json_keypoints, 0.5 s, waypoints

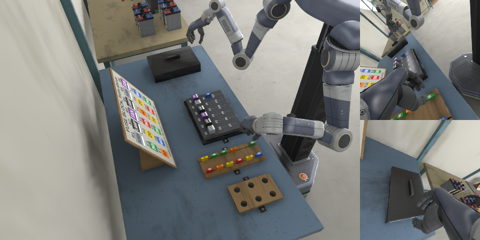R 383 -450 167, 0 1 -100, 83 -56 0, 30, tips 15 25 124, 21 69 125, 4 69 125, -12 70 122, -28 72 109. L 361 196 83, 1 -1 -100, -1 100 -1, 17, tips 15 -31 124, 24 -63 126, 6 -63 126, -10 -40 66, -21 -39 60. Base. Camera 785 795 993, -13 -65 -75, -95 29 -8
{"right": {"points": [382.9, -450.7, 287.5, 362.4, -435.6, 167.6, 403.7, -463.7, 167.4], "thumb": [14.9, 24.5, 124.3], "index": [21.0, 69.4, 125.3], "middle": [4.1, 69.5, 125.2], "ring": [-12.4, 70.1, 121.7], "little": [-27.8, 72.1, 109.1]}, "left": {"points": [359.7, 196.8, 203.2, 360.4, 214.2, 83.1, 360.7, 177.6, 83.4], "thumb": [15.1, -31.1, 124.3], "index": [24.1, -62.8, 125.5], "middle": [6.5, -62.6, 125.7], "ring": [-9.8, -39.9, 65.9], "little": [-21.5, -39.3, 59.8]}, "base": [0.0, 0.0, 0.000]}

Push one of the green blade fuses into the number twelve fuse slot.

{"right": {"points": [383.0, -450.8, 287.5, 362.4, -435.7, 167.6, 404.0, -464.0, 167.5], "thumb": [15.0, 24.2, 124.4], "index": [20.9, 69.6, 125.6], "middle": [4.1, 69.9, 125.3], "little": [-27.8, 72.0, 109.1]}, "left": {"points": [357.8, 203.3, 178.1, 357.9, 221.3, 58.0, 358.2, 184.2, 58.2], "thumb": [15.2, -31.0, 124.4], "index": [24.1, -62.9, 125.5], "middle": [6.5, -62.4, 124.8], "ring": [-9.8, -39.9, 66.0], "little": [-21.1, -39.4, 59.3]}, "base": [-0.1, 0.0, 0.000]}
